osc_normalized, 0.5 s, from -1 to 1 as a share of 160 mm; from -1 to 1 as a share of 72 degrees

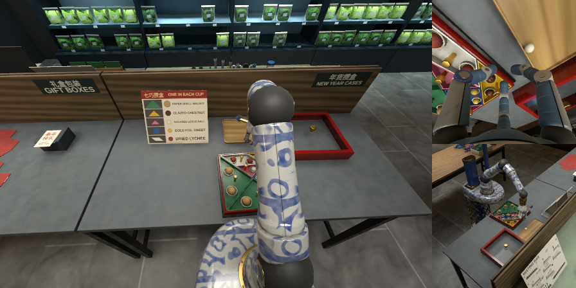R 600 -78 91, 7 -17 -98, 37 -91 18, 30, tips 0 -23 147, 20 11 146, -20 11 147. Base. Camera 18 147 749, 65 -3 -76, -5 -100 0

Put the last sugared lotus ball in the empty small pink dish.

[0.436, -0.183, -0.037, -0.086, 0.085, -0.105, 0.58, 0.000, 0.000, 0.000, 0.000, 0.000, 0.000, 0.000, 0.000, 0.000, 0.000, 0.000, 0.000]
